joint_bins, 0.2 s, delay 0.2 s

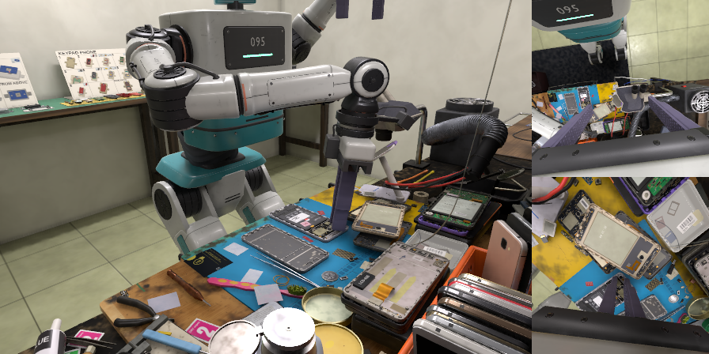R joints 77 25 -77 80 -102 102 11, 503 -144 21, -8 -8 -99, 69 -73 0, 15. L joints 142 21 -101 81 -43 106 -118, 380 88 386, 0 0 -100, 0 100 0, 128. Torso joints 254. Camera 843 -653 341, -67 65 -36, 70 71 -3

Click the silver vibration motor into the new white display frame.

127 128 130 125 132 129 126 31 128 128 128 128 128 128 128 255 128
